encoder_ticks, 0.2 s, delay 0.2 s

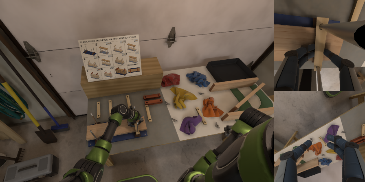R joints 59 -4 131 -23 -97 -129, 256 -551 291, 20 0 -98, 42 91 9, 40, tips 0 -29 146, 12 28 146, -12 28 147. L joints -26 14 69 46 -67 103, 497 -82 77, 0 -12 -99, 0 -99 12, 20, tips 0 19 145, 12 -18 146, -12 -18 146. Torso joints 779. Base. Camera 106 -15 977, 60 -11 -79, -18 -98 0
2722,2001,3533,1784,944,577,40,0,-29,146,12,28,146,-12,28,147,1751,2209,2837,2570,1288,3224,20,0,19,145,12,-18,146,-12,-18,146,779,0,0,2048

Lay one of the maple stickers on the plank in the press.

2722,2001,3533,1785,944,577,40,0,-29,146,12,27,146,-12,28,147,1751,2209,2838,2569,1288,3224,30,0,24,145,12,-24,147,-12,-23,147,779,0,0,2048
